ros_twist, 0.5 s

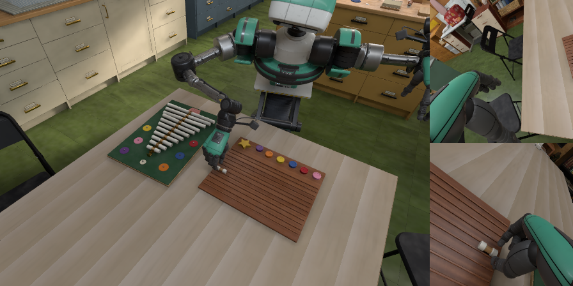R 609 -189 39, 0 1 -100, 95 -30 0, 10, tips 15 29 125, 15 64 126, 7 43 74, -10 40 66, -22 39 59. L 454 366 318, 0 0 -100, -98 -18 0, 96, tips 15 12 123, 21 -106 124, 4 -106 125, -13 -107 122, -28 -104 102. Base. Camera 1214 -52 760, -69 -17 -70, -26 97 2

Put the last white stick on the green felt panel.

right_twist: {linear: {x: -0.001, y: -0.001, z: -0.031}, angular: {x: 0.00, y: 0.00, z: 0.00}}
right_gripper: {position: 0.010}
right_thumb: {thumb_x: 0.000, thumb_y: 0.000, thumb_z: 0.000}
right_index: {index_x: 0.000, index_y: 0.000, index_z: 0.000}
right_middle: {middle_x: 0.000, middle_y: 0.000, middle_z: 0.000}
right_ring: {ring_x: 0.000, ring_y: 0.000, ring_z: 0.000}
right_little: {little_x: 0.000, little_y: 0.000, little_z: 0.000}
left_twist: {linear: {x: 0.000, y: 0.000, z: 0.000}, angular: {x: 0.00, y: 0.00, z: 0.00}}
left_gripper: {position: 0.096}
left_thumb: {thumb_x: 0.000, thumb_y: 0.000, thumb_z: 0.000}
left_index: {index_x: 0.000, index_y: 0.000, index_z: 0.000}
left_middle: {middle_x: 0.000, middle_y: 0.000, middle_z: 0.000}
left_ring: {ring_x: 0.000, ring_y: 0.000, ring_z: 0.000}
left_little: {little_x: 0.000, little_y: 0.000, little_z: 0.000}
cmd_vel: {linear: {x: 0.000, y: 0.000}, angular: {z: 0.000}}
